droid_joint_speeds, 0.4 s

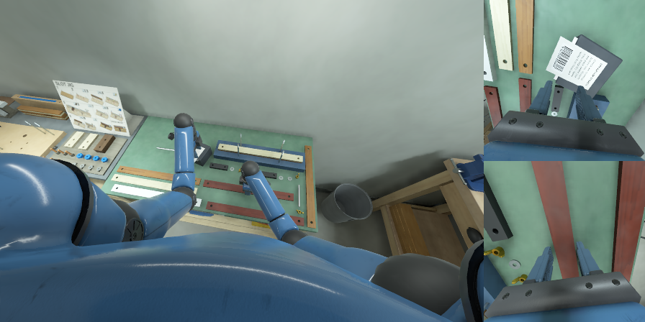R joints -37 9 87 0 -96 -54, 411 31 28, 0 0 -100, -100 -1 0, 46. L joints 15 19 91 0 -110 -105, 531 334 131, 0 0 -100, 100 0 0, 46. Torso joints 804. Base. Camera 97 13 854, 50 9 -86, 17 -99 0

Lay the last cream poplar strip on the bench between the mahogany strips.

[0.49, -0.10, 0.42, 0.00, -0.32, -0.49, 0.42, -0.48, -0.20, 0.24, 0.00, -0.05, 0.48, 0.42, 0.000, 0.000, 0.000, 0.000]
